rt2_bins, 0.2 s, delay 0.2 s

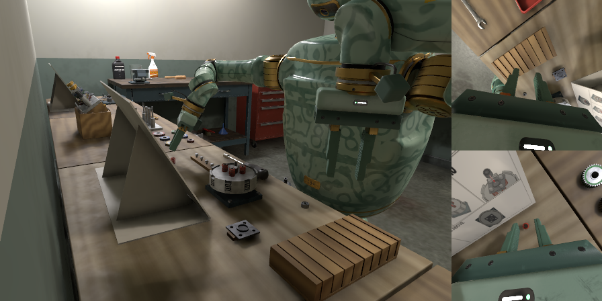R 437 -341 61, 43 -17 -89, -38 -92 0, 32. L 386 256 178, 1 0 -100, 71 -70 1, 32. Base. Camera 764 517 342, -50 -81 -31, -86 52 2

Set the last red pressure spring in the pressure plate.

0 131 131 115 128 128 128 181 128 128 128 128 128 128 181 128 128 128
